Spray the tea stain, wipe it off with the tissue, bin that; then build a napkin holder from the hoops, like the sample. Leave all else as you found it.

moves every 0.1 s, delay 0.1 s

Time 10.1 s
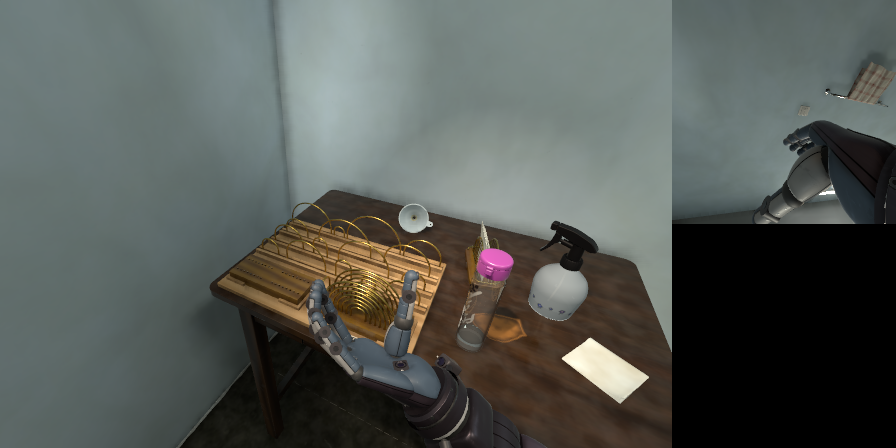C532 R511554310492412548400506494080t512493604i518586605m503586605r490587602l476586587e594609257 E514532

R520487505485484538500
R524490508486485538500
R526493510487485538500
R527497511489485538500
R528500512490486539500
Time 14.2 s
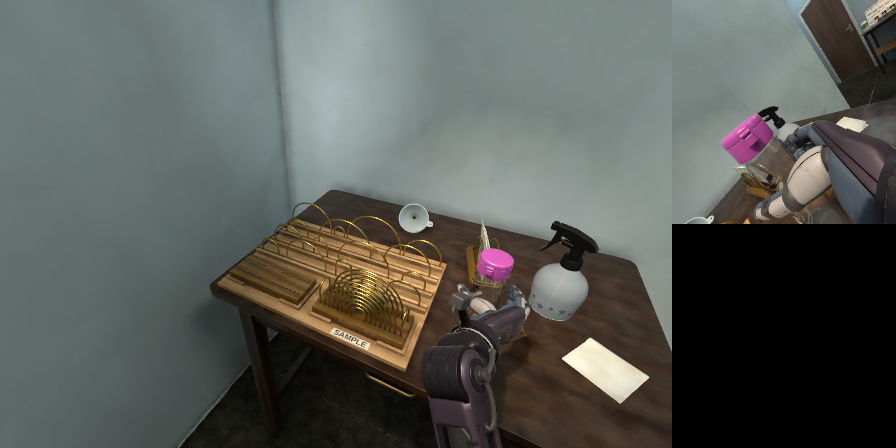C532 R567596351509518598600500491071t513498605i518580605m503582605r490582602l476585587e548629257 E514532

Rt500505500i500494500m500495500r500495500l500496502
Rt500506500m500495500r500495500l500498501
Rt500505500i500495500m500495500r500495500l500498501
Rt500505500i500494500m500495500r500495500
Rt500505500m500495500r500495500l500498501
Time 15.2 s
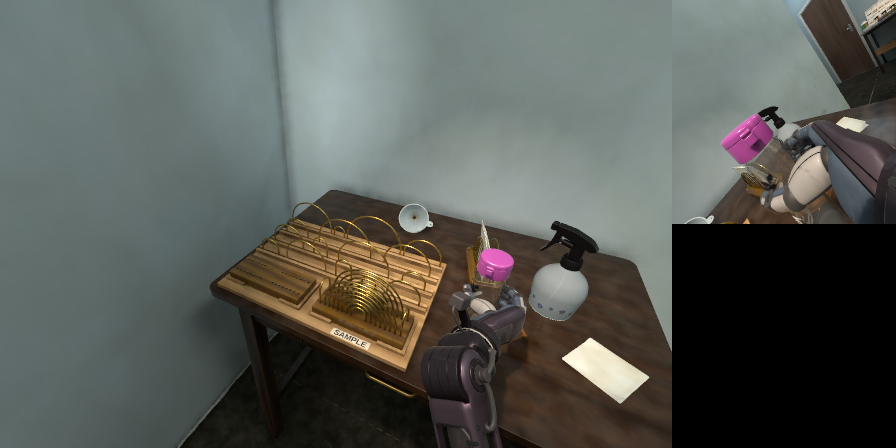C532 R567596351509518598600500491048t512507604i518567605m504568606r490568602l477575591e548629257 E514532

Rt500503500i500499500m500500499r499500500l500489500
Rt500509500i500495500r500500499
Rt501514499i500493499m500499499r500499500
Rt500514499i500494499m500497500r501499500
Ri500493499m500495500l500499500
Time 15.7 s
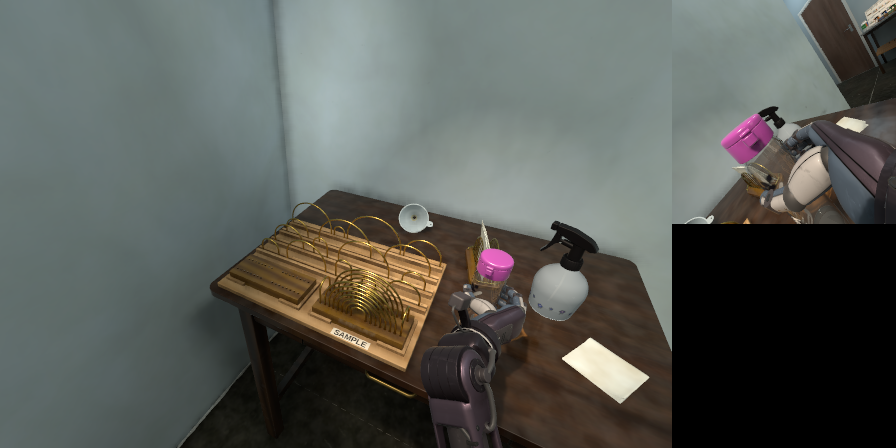C532 R567596351509518598600500491046t513508604i518567605m503568605r489568602l477564591e548629257 E514532

Rr500498500
Rl500499500
hold
hold
R499492500
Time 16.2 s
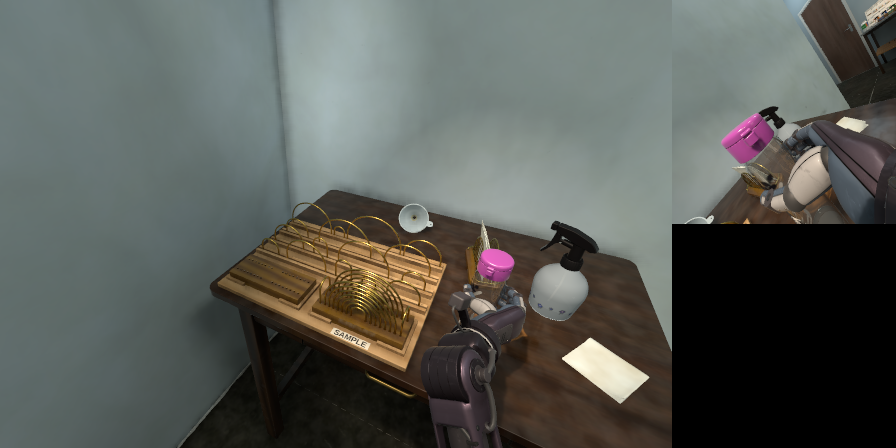C532 R567596351509518598600500491046t513509604i518567605m503567605r489567602l477563591e548629257 E514532

R501486499
R513482497
R528483494
R543489492e531497497
R553495491e539497491
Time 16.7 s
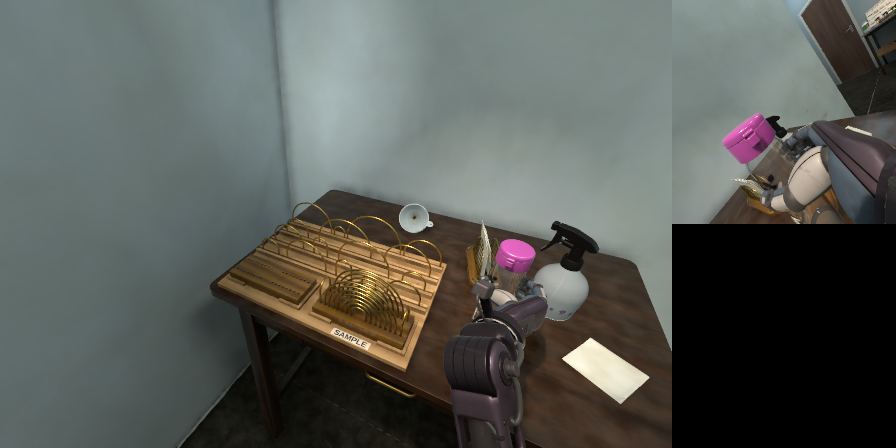C532 R575590350509518598600500491046t512509604i518567605m503567605r489568602l477563591e551628259 E514532

R558498493e541495489
R558499496e539493490
R558499500e537490493
R558499503e535487496
R558499505e533485497
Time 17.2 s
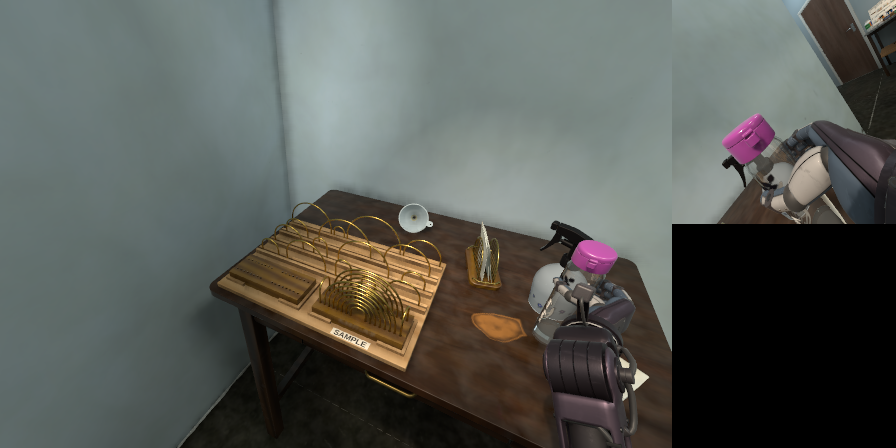C532 R605589349509518598600500491046t512509604i518567605m503567605r489568602l477563591e571625255 E514532

R558500505e532483498
R558499505e530481500
R558499507e528478503
R554499516e523474513
R548500524e517471522
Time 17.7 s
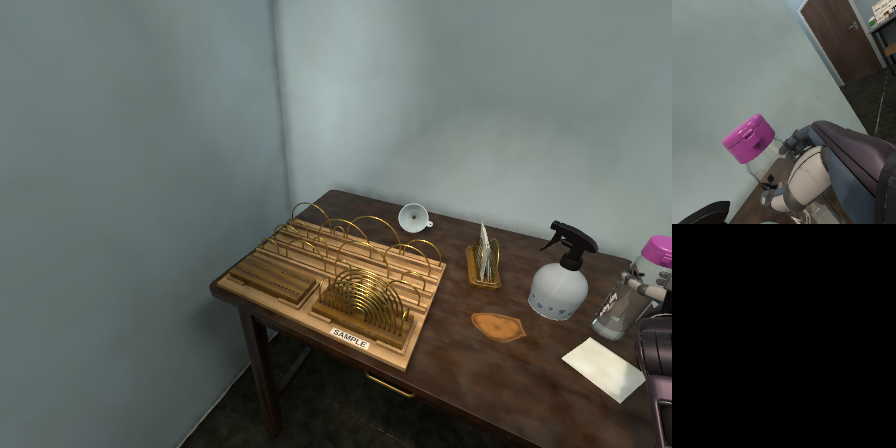C532 R635589353509518598600500491046t512509604i518567605m503567605r489568602l477563591e587616255 E514532

R531505521e508479520
R514509512500500500500e502491511
R503509505e499498505
R499505501e498500502
R498502500e499500501
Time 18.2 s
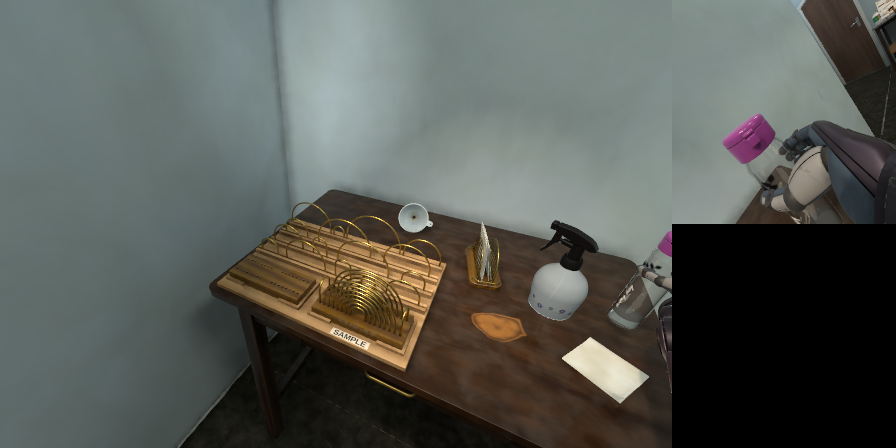C532 R647593360508517598600500491046t512509604i518567605m503567605r489568602l477563591e591607262 E514532

R498500500500501500500e500501500
hold
hold
hold
hold
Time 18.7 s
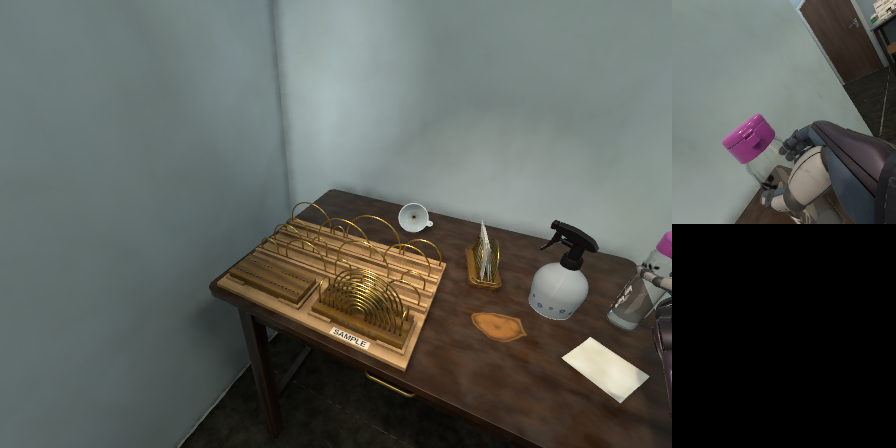C532 R647593360509517598600500490046t512509604i518567605m503567605r489568602l477563591e591607262 E514532

hold
R499498499
hold
hold
hold
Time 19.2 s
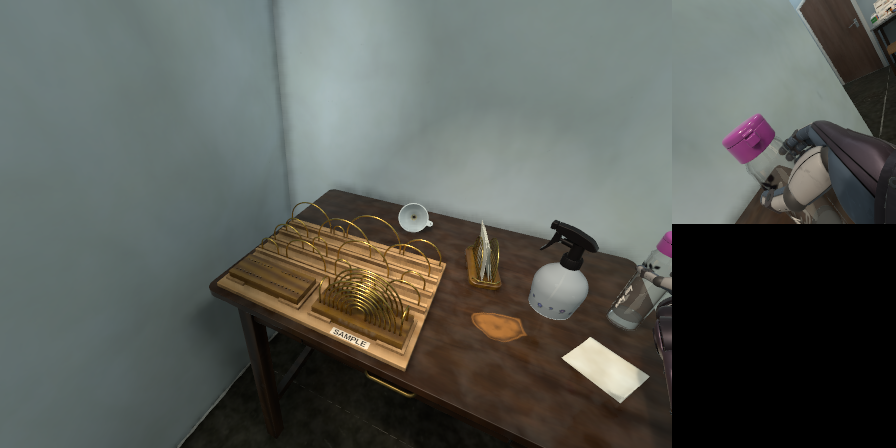C532 R647593360509517598600500491046t512509604i518567605m503567605r489568602l477563591e591607262 E514532

R499503499
R499508499
R499509499
R499507499
hold
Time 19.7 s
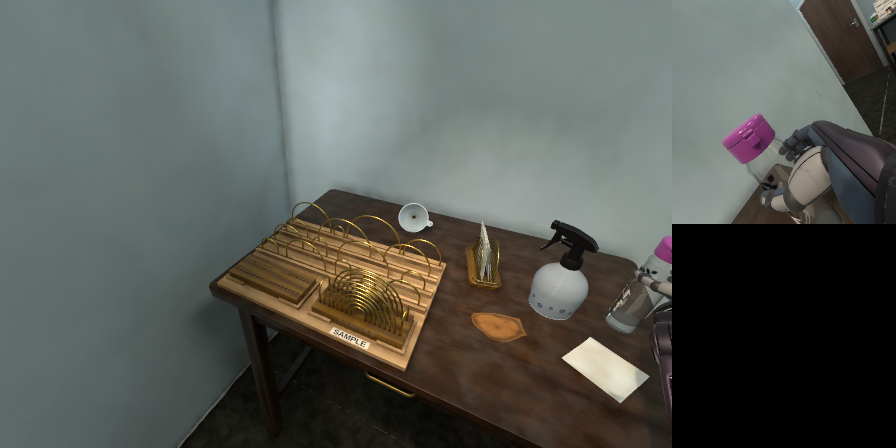C532 R647596360509517598600500491046t512509604i518567605m503567605r489568602l477563591e590608262 E514532

R498502500t500509499i499495499m500497499r501498500
Rt500503500i500498500m500499500r500499500
Rt500499500i500501500m500501500r500501500l500501500
Rt499497500i500503500m500503500r499504500l500504500
Rt499495500i500505500m500505500r500506500l500506500
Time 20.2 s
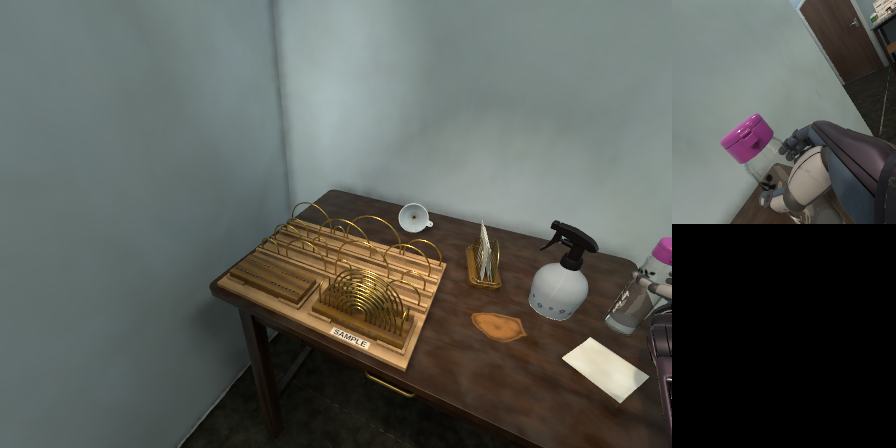C532 R647596360509517598600500491048t513507604i518567605m504568606r490568602l477563591e590609262 E514532

R499499499t499485499i500518500m500517500r500517500l500521496
Rm500516500r500516500
Rt500490500r500511499
Rr500504499l500504498
hold
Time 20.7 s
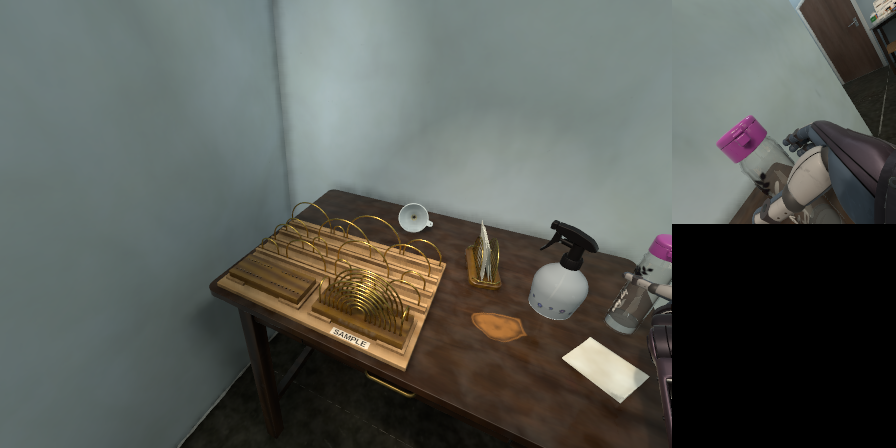C532 R647597360509517598600500490080t512492604i518586605m503585606r489586602l477585588e590609262 E514532

R499499498
R498497489
R497495478
R493492466
R489490461500499499500t500501500i500499500m500499500r500499500
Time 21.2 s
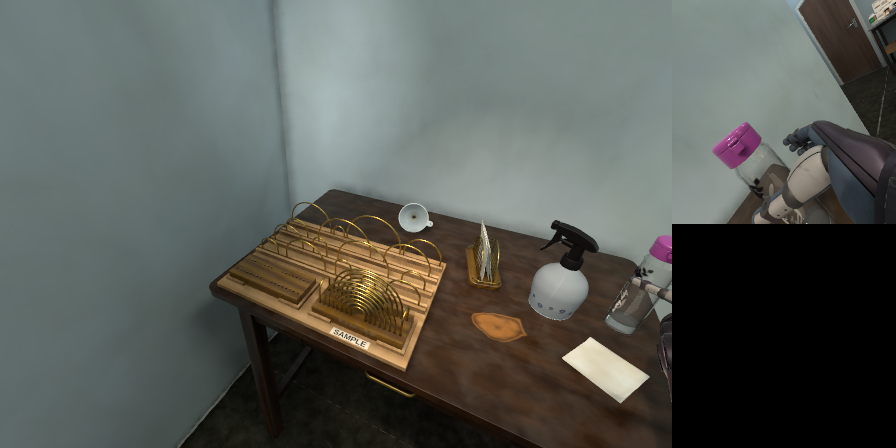C532 R646596354509517598600500490080t512492604i518586605m503586605r489586602l477584588e591611258 E514532

R482489467498494496500
R476487477496490492500e517497462
R470486486494487490500
R465486492494486489500
R463487495494485488500
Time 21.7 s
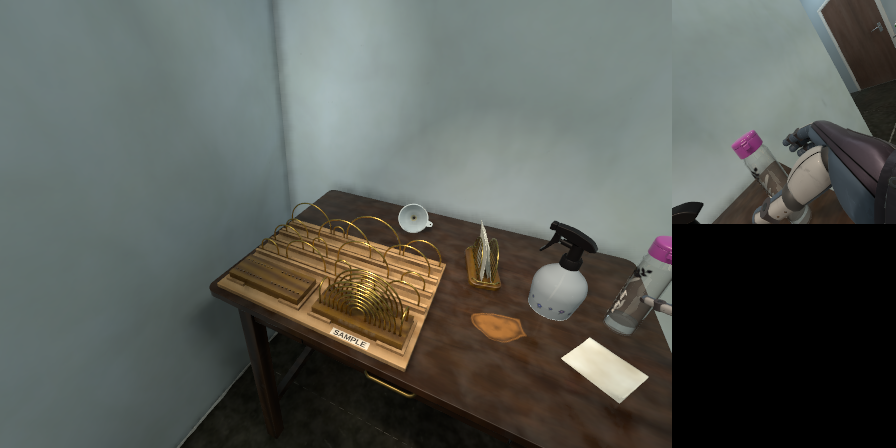C532 R635590341498523597599489505079t512493604i518585605m503585605r489585602l477584588e597613240 E514532

R463487495494485488500
R463486495493485488500
R463486495493485489500e521476483
R463485495494485489500e521473486
R463485495494485489500
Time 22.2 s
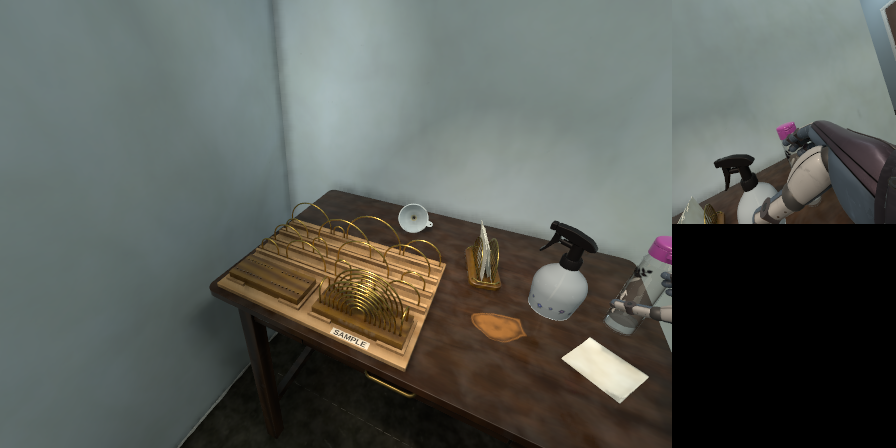C532 R616584338480536591591472531079t512493604i518585605m503585605r489585602l477584588e606605230 E514532

R463485497494485488500
R463485498494485488500
R463485499493485488500
R465485500493486488500
R467485501492489487500
